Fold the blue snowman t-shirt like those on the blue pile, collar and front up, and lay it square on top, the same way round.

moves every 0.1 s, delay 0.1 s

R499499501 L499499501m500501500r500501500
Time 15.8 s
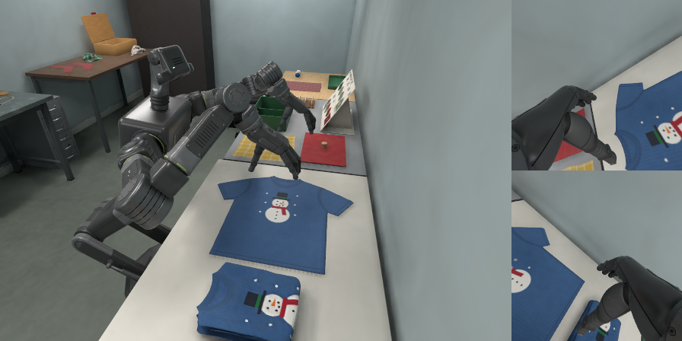C532 R517608429500600500600500490096t515488623i521606624m504606625r487607622l472604602e445603386 L542619515500600500401500510096t515512623i521394624m504394625r487393622l472396602e502599591

R498501501m500499500r500499500 L498501502
R497504501 L496503503
R494508502t500503501i500498501r500498500l500499501 L494507504t500497501i500502501r500501500l500501501
R492512502500501500500t500511503i500495502m500497501r500497500l500497502 L492510504500501500500t500490503i500505502m500503501r500503500l500503502
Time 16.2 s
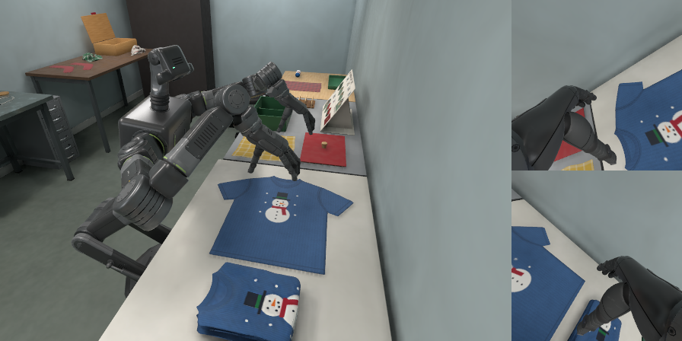C532 R516610429500600500600500490096t515488623i521605624m504606625r487605622l472604602e444603385 L541620516500600500401500510096t515512623i521395624m504395625r487394622l472396602e502600592

R490517501t500501500i500499500m500499500r500497500 L490515505t500499500i500501500m500501500r500503500
R489521500500501500500t500511502i500494502m500495500r500496500l500497502 L488518507500501500500t500489502i500506501m500505500r500505500l500503502
R488525500500502500500t500500499i500501500m500499500r500498500l500499501 L486520508500501500500t500500499i500499500m500501500r500502500l500501501
R487526501t500501500i500501500r500497500l500498501 L485522508500502500500t500498501i500498500r500504500l500503501
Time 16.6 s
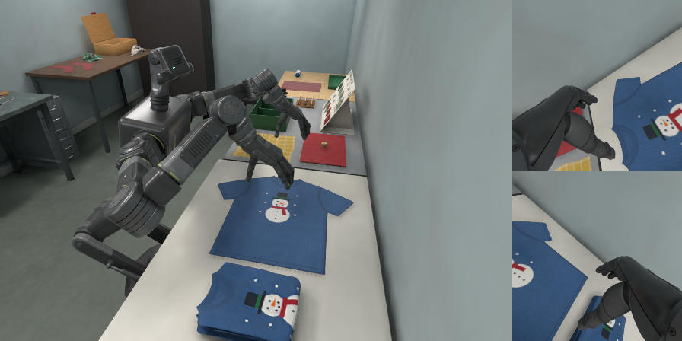C532 R512619428500600500599500488087t515498625i521599626m504602626r488601622l472601604e439607382 L536627518500600500401500512087t515502625i521403627m504398626r488399622l472399604e502604596

R486527501t500508501i500498500m500498500r500497500l500497501 L485523508t500491501i500501500m500502500r500503500
R486526501500501500500t500501500i500501500m500498500l500498501 L485522508500502500500t500499499i500498499l500502501
R486527501500502500500t500502499i500498499m500496499r500496500l500498501 L485522508t500499499i500502499m500504500r500504500l500501500
R486527500i500498499m500496500r500496500 L485522508t500502499i500501499m500504500
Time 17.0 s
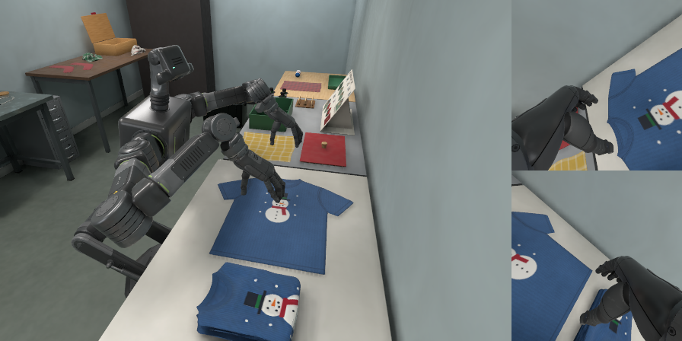C532 R506632428500600500599500486084t515500625i521598626m504599625r488597622l472596607e431612380 L530638521500600500401500514084t515501625i521402626m504401626r488404622l473406607e501609601

R487527501500501500500t500502499m500495500r500495500l500498501 L485523508499501500500t500498500i500503500m500504500r500505500l500501501
R487527500500502500500i500496500m500495500r500496500 L485523508499502500500t500497500i500504500m500504500l499500500
R486526501t500504500i500495500m500495500r500496500l500496501 L485522508500502500500t500496500i500504500m500505500r500504500l499501500
R486526501t500503500m500495500r500496500l500497501 L485522508t500496500i500504500m500505500r500504500l500502501
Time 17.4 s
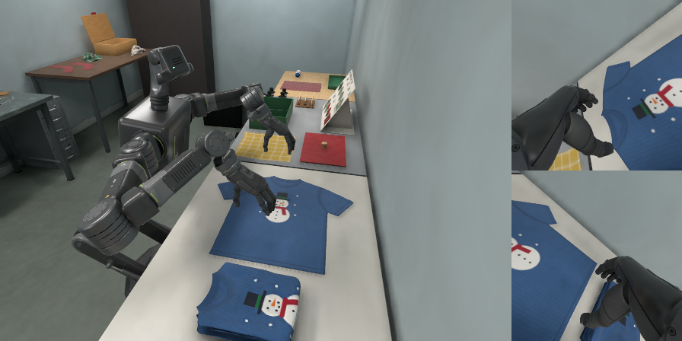C532 R502642428500600500599500484077t515502624i521594626m504594625r488592622l472593608e424615378 L525646524500600500401500516077t515498625i521406626m504406626r488408622l472407608e499615606

R487526501500501500500t500505500i500496500m500495500r500496500l500496501 L485522507500501500500t500496500i500504500m500505500r500505500l500503501
R487527500500502500500i500496500m500495500r500496500 L485523508500501500500t500496500i500504500m500505500l500503501
R486527500t500505500i500495500m500495500r500496500l500496501 L486522508500502500500t500497500i500504500m500505500r500504500l500504501
R486527500500502500500i500496500m500495500r500496500 L486522508t500497500i500504500m500505500r500503500l500503500
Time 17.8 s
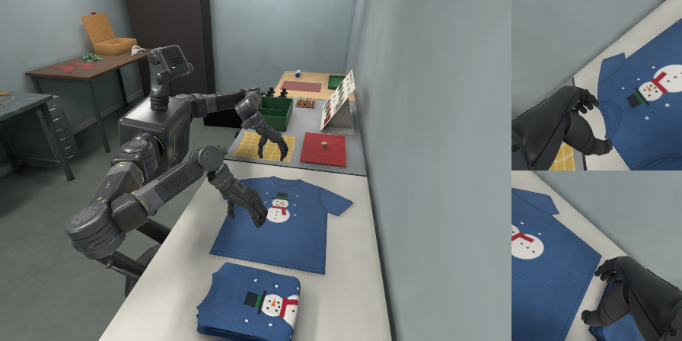C532 R497653428500600500598500483066t515507624i521588625m504588625r488587622l472589609e416617378 L519655526500600500402500518067t515494625i521411626m504412626r488413622l472411609e498620609

R486526501t500504500i500495500m500495500r500496500l500496500 L486522508500501500500t500497500i500504500m500505500r500504500l500504500
R487525501t500505500i500498500m500499500r500496500l500496500 L486521507500501500500t500496500i500504500m500504500r500504500l500503500
R489523501500501499500t501515499i500493499m500497499 L487519507i500504500m500504500l500503500
R491519500t500502500i500498500m500497500r500498500l500498500 L489516506500501500500t500500499i501500500m500501500r500503500
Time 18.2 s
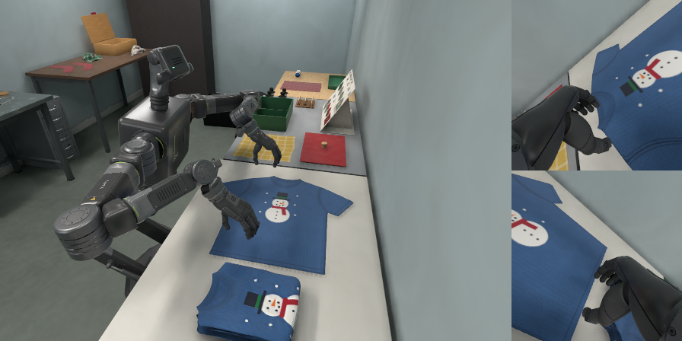C532 R492663428500600500598500481055t515514624i521583625m504584625r488583622l472584609e410618378 L514664529500600500402500519058t515490625i521416626m504417626r488417622l472416609e496624612

R493515500500501500500t500503500i500497500r500498500 L491512505500501500500t500491499i500505499m500503499
R495510499t499495500 L493509503t500498500i500502500m500502500
R497506500m500499500 L496505502t500492500i500505500m500503500
Rt500498500 Lt500502500i500501500m499500500
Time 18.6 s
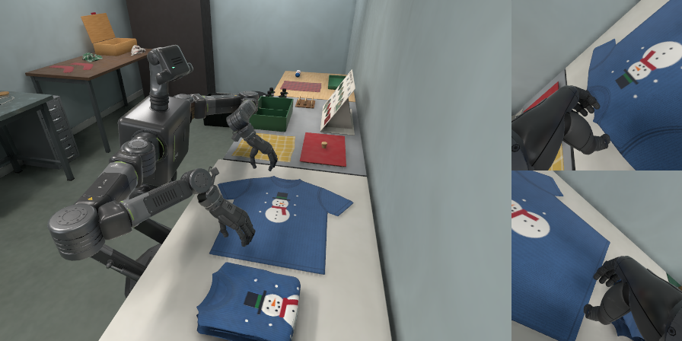C532 R490668427500600500598500480051t515514624i521581625m504581625r488581622l472583609e407618378 L511668530500600500402500520050t515485624i521419625m504420625r488419622l472417609e495627614

hold
R500499501 Li500499500m500499500
hold
hold
hold
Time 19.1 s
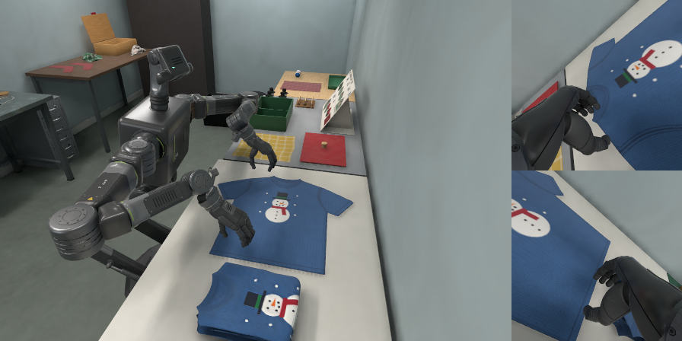C532 R490669427500600500598500480052t515514624i521581625m504581625r488581622l472583609e408618378 L511669530500600500402500520052t515487624i521420625m504420625r488419622l472417609e495627614

L499499502
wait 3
R499503501 L500504501
R499509501 L499509501
R499514501 L499514501500501500500
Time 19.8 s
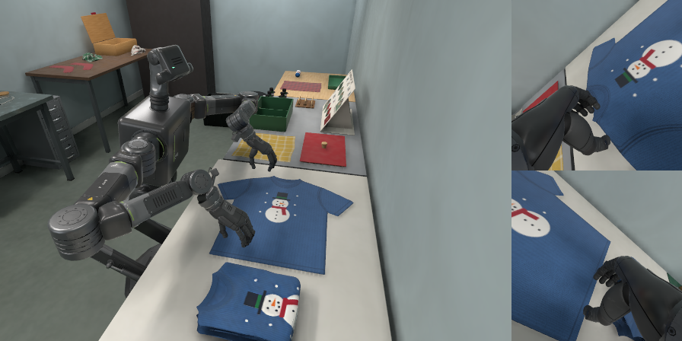C532 R490670427500600500598500480052t515514624i521581625m504581625r488581622l472583609e408618378 L511670530500600500402500520052t515487624i521420625m504420625r488419622l472417609e494628614

R499516501 L499516501
R498517502 L500518500
R497517502499501500500 L499518500499500500500
R497515502 L499516500
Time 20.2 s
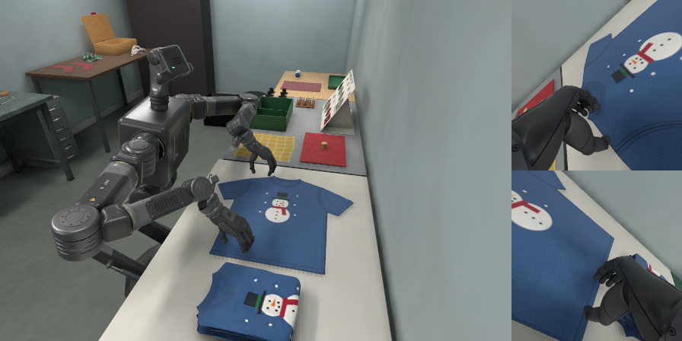C532 R490678428500600500598500480052t515514624i521580625m504581625r488581622l472583609e408619378 L511677530500600500402500521052t515487624i521420625m504420625r488419622l472417609e493632615

R497512502 L499512501
L499507501
R499502501
hold
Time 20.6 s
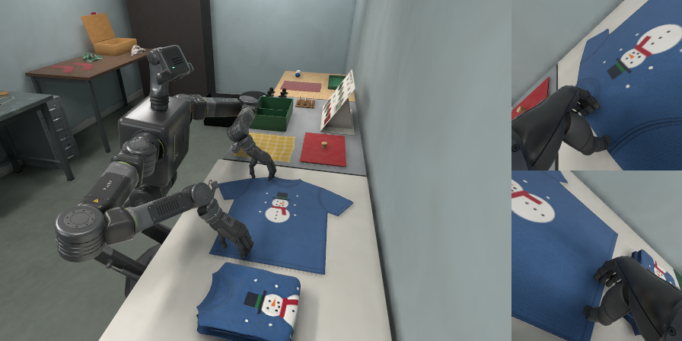C532 R489681428500600500598500479052t515514624i521580625m504581625r488581622l472583609e409620378 L511681530500600500402500521052t515487624i521420625m504420625r488419622l472417609e493634615

hold
L500499501
hold
hold
R500497501
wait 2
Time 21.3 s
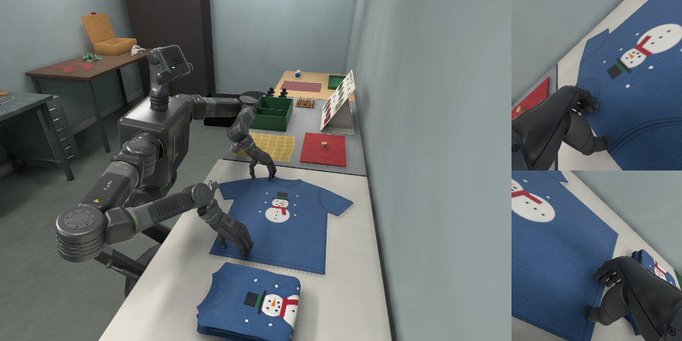C532 R489681428500600500598500479052t515514624i521580625m504581625r488581622l472583609e409620378 L511681530500600500402500521052t515487624i521420625m504420625r488419622l472417609e493634615

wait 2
R499500501 L499500501
R499501501 L499502501
R499502501 L499503501
R500502501 L500503501
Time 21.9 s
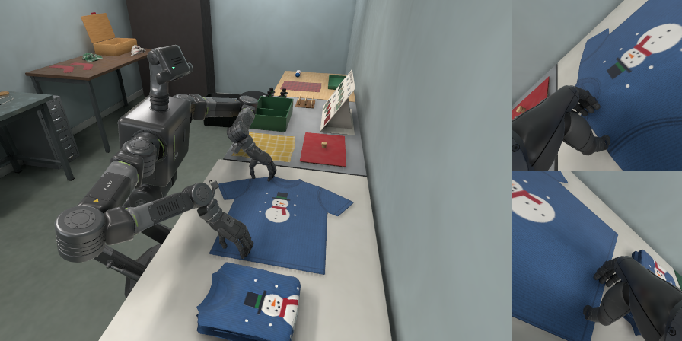C532 R489681428500600500598500479052t515514624i521580625m504581625r488581622l472583609e409620378 L511682530500600500402500521052t515487624i521420625m504420625r488419622l472417609e492634615

R500502500 L500503501
R500502500 L499503501
R499502501 L499503501
R499502501 L499503501
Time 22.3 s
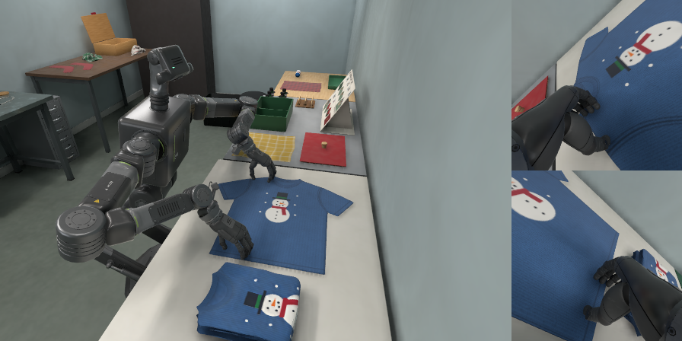C532 R489683428500600500598500479052t515514624i521580625m504581625r488581622l472583609e410620378 L511683530500600500402500521052t515487624i521420625m504420625r488419622l472417609e492635615

R499503501
L499503501
R499503501
Lt500500501
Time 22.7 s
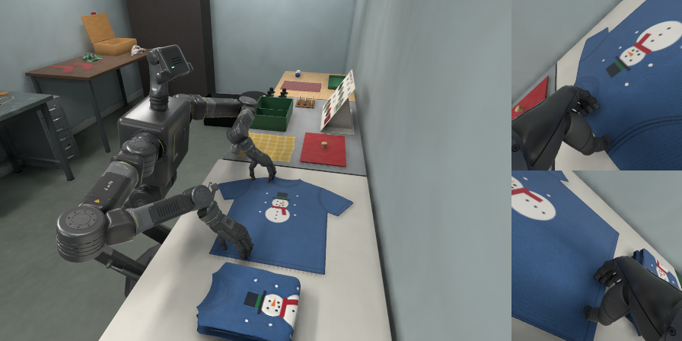C532 R489683428500600499598499479052t515514624i521581625m504581625r488581622l472583609e410620378 L511683530500600499402500521052t515486625i521419625m504419625r488419622l472417609e492635615

hold
Rt500499501
hold
Rt500503500i500498500r500496500l500495500 Lt500496500i500502500m500501500r500505500l500505500
R500502500t501512499i500494500m500497500r500494500l500494500 L500502501t500488499i500507500m500503500r500506500l500506500
Rt502519497i500490499m500495499 Lt501479496i500511499m500506499
R500502500t502520497i500489499m500494500r500496500l500497500 Lt501479496i500512499m500507499r500504500l500504500
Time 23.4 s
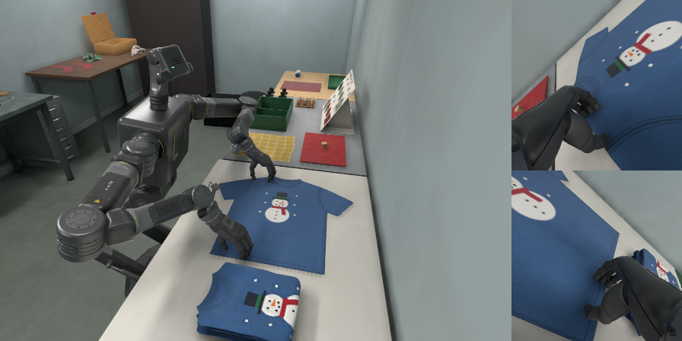C532 R489683428500600500598500479039t516523624i521576625m504578625r488576622l472577609e410620378 L511683530500600499402500521038t515476624i521425625m504422625r488424622l472422609e492635615

Ri500490498m500494499r500495500l500496500 Lt501488497m500507499r500505500l500505500
Rt500503500i500495500m500495500r500494500l500494500 L499502501t500498500m500505500r500507500l500507500
Rt499498501m500496500r500494500l500494500 Lt499504502r500507500l500507500
Rt499495502m500498501r500495500l500495500 Lt499506502i500501500
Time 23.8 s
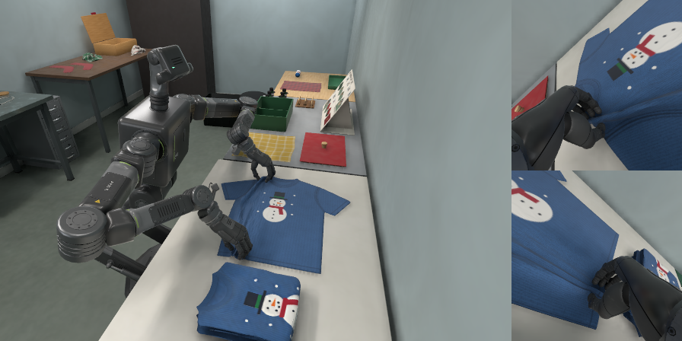C532 R489683428500600500598499479021t516534622i521568624m504571624r488569622l472572609e410620378 L511683530501600499402501521021t516466622i521432624m504429624r488431622l472429609e492635615

R499502501m500498501r500496500l500496500 L499502501m500501501r500503500l500503500
Rt499496501l500497500 L499503501t500504501r500502500l500502500
Rt499496501r500498500l500497500 Lt500504501i500500501
Lr500501500
Rt500496501i500501501l501500500 Lt500504501i500499501
Rt500493501i500503501m500502501r500504500l500505500 Lt500506501i500496501m500498501r500496500l500496500
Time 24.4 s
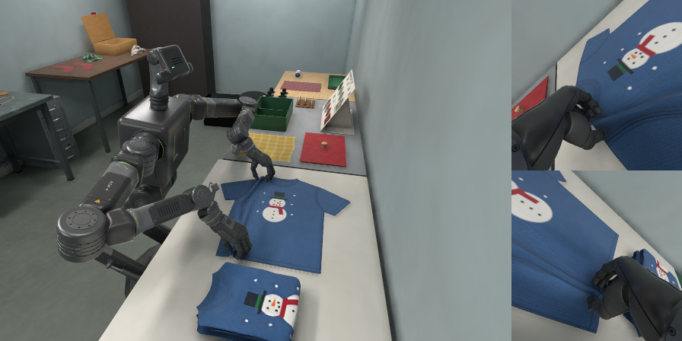C532 R489683428501600499598499479024t516530623i521568625m504570625r488565622l473567609e410620378 L511683530501600499402501521026t515472624i521432625m504430625r488435622l472433609e492635615

Rt499490501i500506501m500505501r500509500l500510500 L499503501t500508501i500494501m500495501r500491500l500491500
Rt499490501i500507500m500505500r500510500l500510500 Lt500509500i500493500r500490500l500490500
Rt500491501i501507500m500505500 L499502501t500508500i500493500m500495500
Rt500492500i501506500m500504500 Lt500507500i500493500m500495500
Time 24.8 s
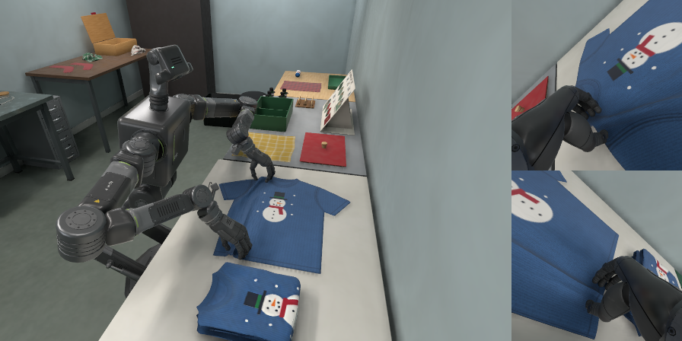C532 R489683428501600500598499479036t515522624i521574625m504574625r488575622l472577609e410620378 L511683530501600499402501521037t515480624i521427625m504427625r488425622l472423609e492635615

R499502500t500492500 Lt500505501
L500502500i500496500
Rt500502500i499500500r500496500l500496500 L500503500t500496500i500501500m500500501r500504500l500504500
Rt501514499i499494500m500497500r500495500l500495500 Lt501485498i500507499m500503500r500505500l500505500
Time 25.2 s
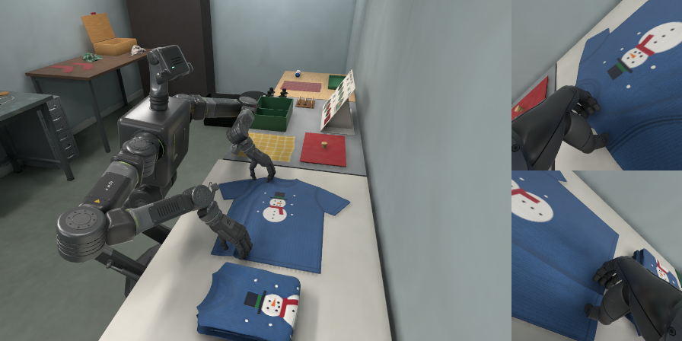C532 R489683428500600500598500479043t515518624i521576625m504576625r488574622l472576609e410620378 L511683530500600499402501521043t515482624i521424625m504424625r488426622l472424609e492635615

Rt502526495i499488498m500494499 L500502501t502474494i500514498m500507499
Rt503533490i500483497m500491498 Lt503470491i500516497m500508498r500503500l500503500
Ri500485496m500491498r500497500l500497500 L500502501i500513497m500508498r500504500l500504500
Rt501508498i500493499m500494500r500495500l500495500 L499502501t500495499i500506499m500505500r500506500l500506500
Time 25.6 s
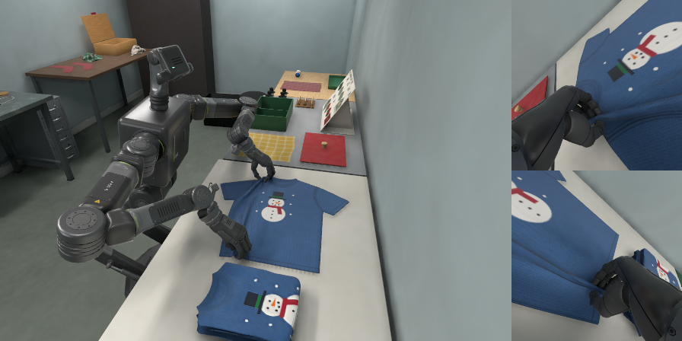C532 R489683428500600500598500479003t517547617i521563623m504567623r488570622l472572609e410620378 L511683530500600499402500521003t517454617i521438623m504433623r488431622l472429609e492635615

R499501501t499495503i500498500m500497501r500494500l500494500 Lt499506504i500501501r500506500l501506500
R499502501t499492505i500499501r500495500l500495500 L499502501t499509504i500499501m500500501
Rt499491504i500500501r500496500l500495500 Lt499509504i500499501m500500501r500504500l500504500
Rt499492503i500501501m500501501r500497500 Lt499507502i500498501l500503500
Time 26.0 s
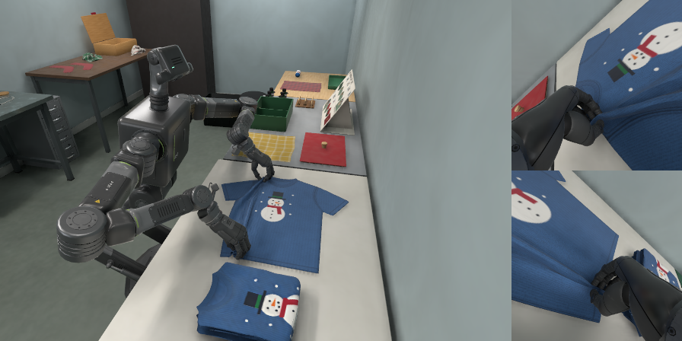C532 R489683428501600499598499479008t516540621i521562624m504564624r488563622l472565609e410620378 L511683530501600499402501521009t516461621i521439623m504435623r488437622l473435609e492635615

Rt499494502i500502501r500499500l500499500 Lt499505502l500501500
Rt499492502i500504501m500503501r500503500l500504500 Lt499507502i500495502m500498502r500497500l500497500
Rt500489502i501507501m500505501r500507500l500507500 Lt499511502i500492501m500496501r500493500l500492500
Rt500488502r500508500l500508500 Lt499511501i500492501m500495501r500492500l500492500
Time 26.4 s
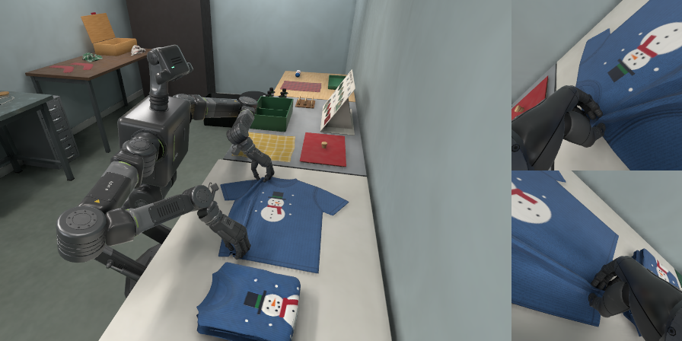C532 R489683428501600500598499479016t515533623i521564624m504566624r488565622l472567609e410620378 L511683530501600499402501521016t515467623i521437624m504435624r488435622l472433609e492635615

Rt500488501i501507501m500505501 Lt500511501i500492501m500495501
R500503500t500489501i500506501 Lt500510501i500494501m500495501
R500502500t500490501m499503501 L500503501t500508501i500495501
Ri500504501m499503501 L500502501t500507501i500495501
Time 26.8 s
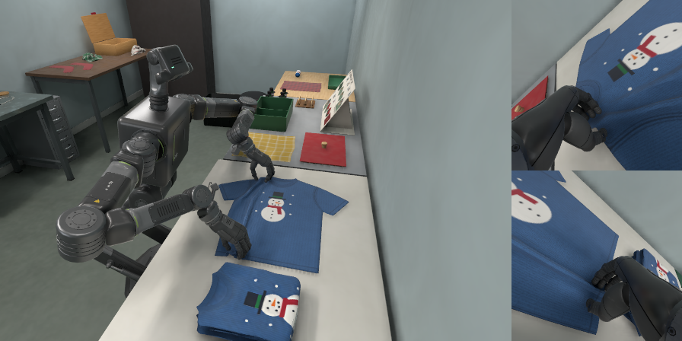C532 R489683428500600500598499479031t515523624i521570625m504570625r488571622l472573609e410620378 L511683530501600499402501521031t515476624i521431625m504430625r488430622l472428609e492635615

Rt500503500i500499500m499500500r500495500l500495500 Lt501498500i500499500m500499500r500503500l500504500
Rt501516497i500493498m500497499r500494500 Lt501484497i500506499m500503499r500504500l500505500
R499502500t502527493i499487497m501493498 Lt503472492i500513497m500507498
Rt503530490i499485496m501492498l500498500 Lt503469489i500516496m500509498
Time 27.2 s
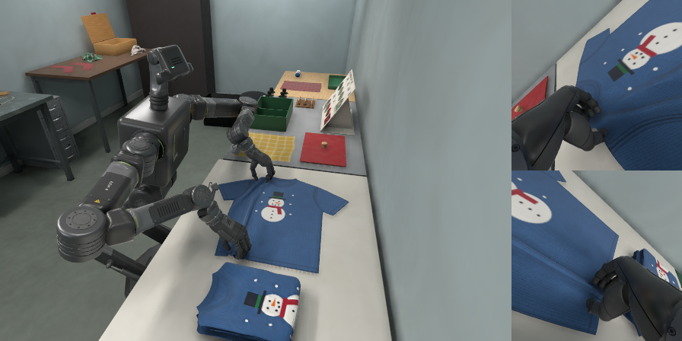C532 R489683428500600500598500479015t516535622i521564624m504567624r488565622l472568609e410620378 L511683530500600499402501521015t516464621i521435624m504432624r488433622l472432609e492635615

Rt502522491i500488496m500493498r500498500l500497500 L499502501t503478491i499513496m500508498r500503500l500502500
R499501501t501509496i500492498m500495499r500497500l500496500 L499502501t501491497i499508498m500505500r500504500l500503500
Rt500502500i500494500m500498501r500496500l500496500 Lt500497500i500506499m500503500r500505500l500504500
Rt500498502i500497500m500499501l501497500 Lt500502502i500504500m500501501l500504500
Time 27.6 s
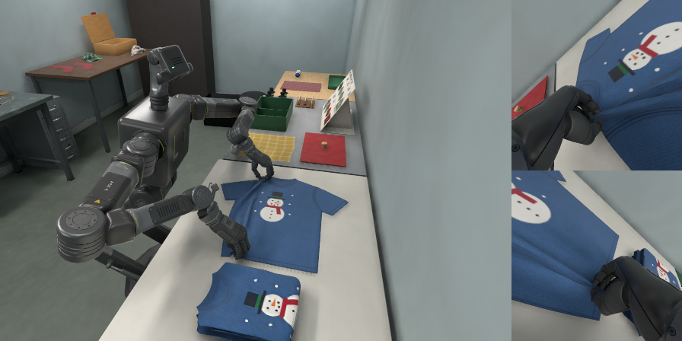C532 R489683428501600500598499479002t517544620i521560624m504561624r488562622l472564609e410620378 L511683530501600499402501521001t517454619i521439624m504438623r488438622l472436609e492635615

R500502501t499496502i500498500r500496500l501497500 Lt499504503i500502501r500504500l500504500
Rt499495502i500499500m500500501l500497500 Lt499506503i500501501
Rt499495502 L499503501t499505502m500500501r500501500
Rt499493502i500502501m500502501r500502500l500502500 Lt499508502i500498500m500498501r500498500l500498500
Rt499491502i500504501m500504501r500506500l500506500 Lt499510502i500495501m500497501r500495500l500495500
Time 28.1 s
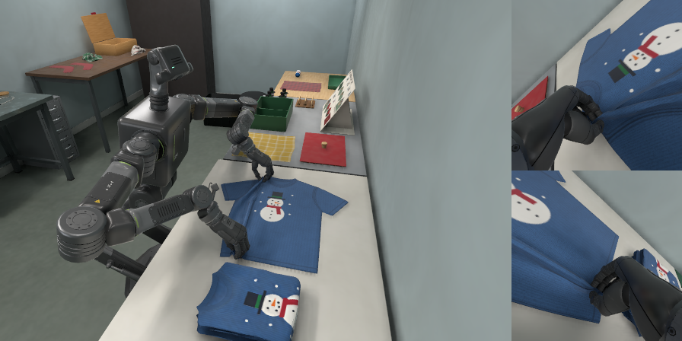C532 R489683428501600499598499479006t516539622i521559624m504560624r488559622l472560609e410620378 L511683530501600499402501521005t516460622i521441624m504439624r488441622l472439609e492635615

Rt500491502i500505501r500506500l500506500 L499503501t500510502r500494500l500494500
R499502500t500491502i501506501m500504501l500504500 Lt500509502i500494501m500496501
Rt500492502i501505501m500504501 Lt500509502
Rt500499501i500501501m500501501r500496500l500496500 L500503501t500504501i500498501m500500501r500501500l500501500
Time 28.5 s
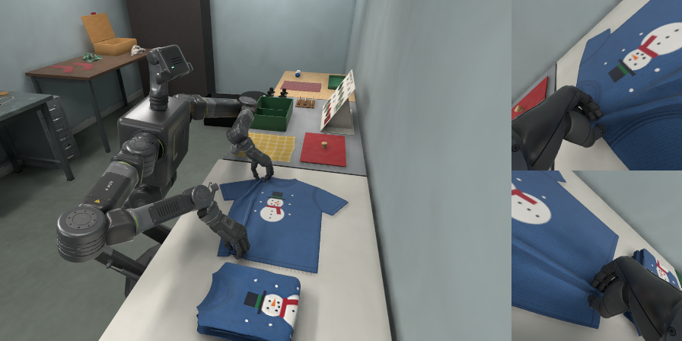C532 R489683428500600500598499479017t515531624i521564625m504564625r488565622l472567609e410620378 L511683530501600499402501521017t515468624i521437625m504436625r488435622l472433609e492635615

Rt501507499i500497500m500498500r500495500l500494500 Lt500498500m500500501r500506500l500505500
R500502500t501515496i499492498m500496499l500495500 L500502501t501490498i500504499m500502500
Rt502518494i500491497m500495498r500497500 Lt502483495i500508498m500503499
Rt502517493i500491497m500495498l500498500 Lt503477491i500512496m500506498l501502500
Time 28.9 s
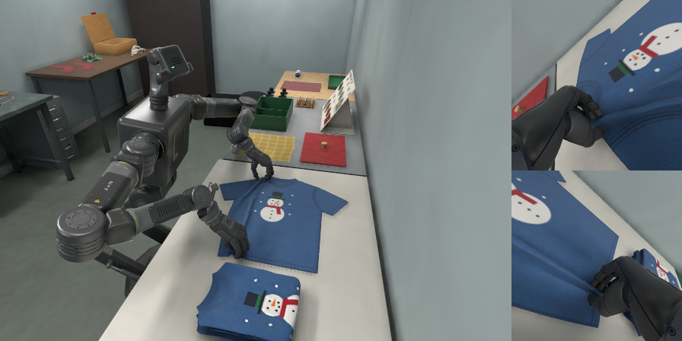C532 R489683428500600500598500479005t516540622i521560624m504561624r488560622l472561609e410620378 L511683530500600499402501521010t516463623i521439624m504437625r488440622l472437609e492635615

R499501501t501511495i500493498r500498500 L499502501t502483493r500501500l500502500
Rt501510496 Lt501489496r500502500
R499502501t500508497i499494498m500498500 L499502501t500492497i500507498l500502500
Rt500506498i499494499r500499500l500499500 Lt500495498i500505499m500502500r500502500
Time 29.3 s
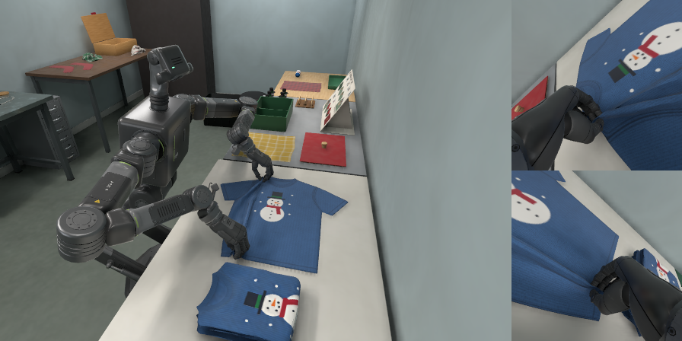C532 R489683428501600500598499479002t516542621i521559624m504560624r488558622l472560609e410620378 L511683530501600499402501521001t517456621i521441624m504440624r488442622l472440609e492635615

Rt500504499i500496499 L499503501t499499499i500504499m500501500l500502500
Rt501511496i500492498m500497499 Lt500494498i499506499m500503500
Rm500496499r500499500l500499500 Ll500501500
Rt502520490i499487495m500494498 Lt501485494i499510497m500505499
Rt502522490i499486495m500493498 L499503501t502478490i499514495m500507498r500501500l500501500
Rt503523488i499485494r500499500 Lt503477488i500515494m500507497r500502500
Rt503523488m501493497l501499500 Lt503476488i500516494m500507497l500501500
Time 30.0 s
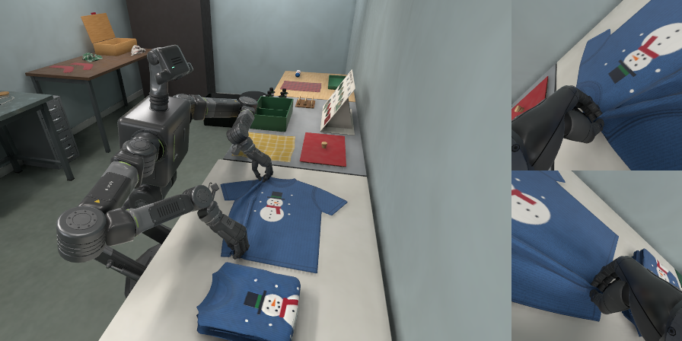C532 R489683428501600500598499479000t516543622i520559624m504558624r488556622l472558609e410620378 L511683530501600499402501521000t517456622i522442625m504442624r488445622l472443609e492635615

R499502500t503524488i500483494m501492497r500498500l501498500 L500502501m501507497r500502500l501501500
Lt502476487m501507497
Rl500499500 Lt502475487i498517493m501508497l500502500
Rt503525487i498483493m500491496r500498500l500499500 L499503500r500501500
Rl500499500
Li499518493
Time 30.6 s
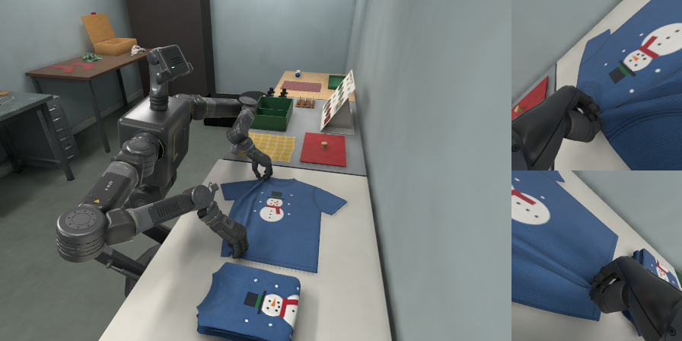C532 R489683428501600500598499479000t516543622i520559625m503557624r488553622l473556609e410620378 L511683530501600499402501521000t517456622i520441625m504443624r488446622l472445609e492635615

Rt503525487i500482493m501492497
L500502501
R499502500
Rl500499500 Lr500501500
